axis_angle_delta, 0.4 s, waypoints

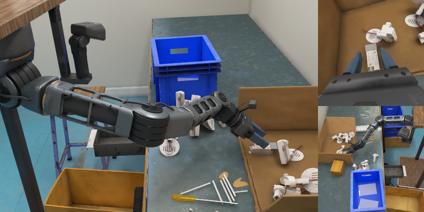R 1046 249 148, 77 4 -64, 5 -100 0, 54. Camera 867 -854 881, -15 87 -48, 99 14 -5

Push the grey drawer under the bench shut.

position: 0.0 -0.1 10.2; rotation: 0.45 0.79 0.41 0.1
